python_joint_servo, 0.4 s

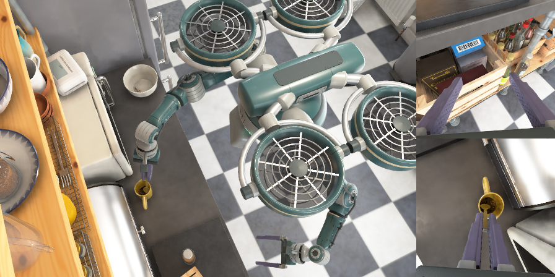R joints 84 -1 -67 38 -109 79 -24, 505 -6 1044, 24 24 -94, 86 -51 9, 9. L joints -36 27 41 87 98 -68 99, 218 369 865, 66 -44 -61, -47 -88 13, 80. Torso joints 631. Camera 469 435 2260, -17 -37 -91, -92 40 1
right.servo_j([1.459, -0.016, -1.173, 0.666, -1.904, 1.381, -0.424])
right.gripper.move(0.009)
left.servo_j([-0.635, 0.478, 0.717, 1.527, 1.708, -1.182, 1.732])
left.gripper.move(0.080)
torso.move(0.631)

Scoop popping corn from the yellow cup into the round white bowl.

right.servo_j([1.418, 0.021, -1.155, 0.691, -1.890, 1.337, -0.418])
right.gripper.move(0.000)
left.servo_j([-0.635, 0.478, 0.718, 1.526, 1.709, -1.183, 1.731])
